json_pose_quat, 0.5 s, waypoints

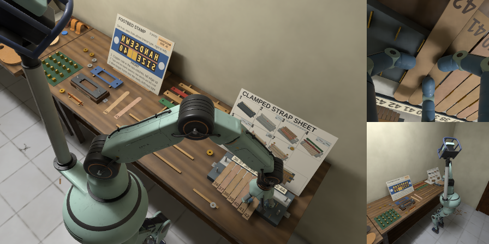R 294 -463 856, 0 2 -100, 0 100 2, 30, tips 0 -26 133, 18 12 132, -18 12 132. Base. Camera -245 -525 1954, 48 39 -79, 63 -77 0
{"arm": {"position": [0.294, -0.463, 0.856], "rotation": [0.000, 0.000, 1.000, 0.012], "gripper": 0.030, "thumb": [0.000, -0.026, 0.133], "index": [0.018, 0.012, 0.132], "middle": [-0.018, 0.012, 0.132]}, "base": [0.000, 0.000, 0.000]}

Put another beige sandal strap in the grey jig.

{"arm": {"position": [0.301, -0.463, 0.855], "rotation": [0.000, 0.001, 1.000, 0.012], "gripper": 0.015, "thumb": [0.000, -0.022, 0.131], "index": [0.018, 0.009, 0.131], "middle": [-0.018, 0.009, 0.131]}}
